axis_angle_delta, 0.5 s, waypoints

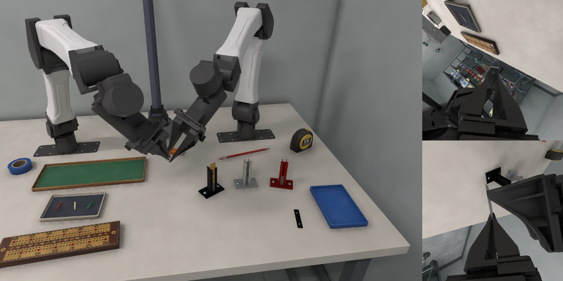R 374 30 153, 4 65 -76, -53 66 54, 2. L 340 40 127, 53 -66 -54, 46 75 -47, 14. Camera 967 58 548, -85 11 -52, 13 99 -1

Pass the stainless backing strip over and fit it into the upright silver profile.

right position: 0.0 0.0 0.0; rotation: 0.24 -0.97 0.07 0.2; gripper: 0.0
left position: 0.0 0.0 0.0; rotation: 0.44 0.86 -0.25 0.2; gripper: 4.0
